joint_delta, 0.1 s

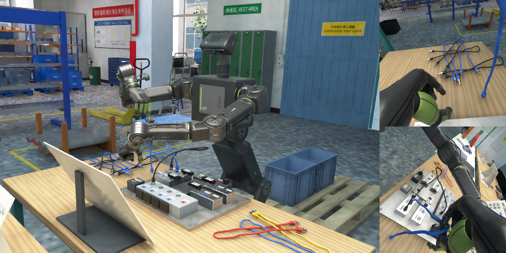R joints 75 37 -49 100 101 -91 -28, 440 -100 295, 0 0 -100, 0 100 0, 0, tips 16 39 106, 20 48 108, 6 45 63, -10 43 56, -22 42 51. L joints 73 7 -75 51 112 -72 -31, 501 -74 119, -47 -12 -87, -26 97 0, 15, tips 15 -26 124, 15 -69 126, 6 -43 74, -10 -40 66, -22 -38 59. Torso joints 452. Base. Camera 1358 1113 612, -69 -69 -23, -71 70 3

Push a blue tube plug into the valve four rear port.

R492520508529508502509500t502506497i502494495m500499501r500500500l501500500 L500501500502500500501500t500500500i500501500m500500500r500500500l500500499 B500500500
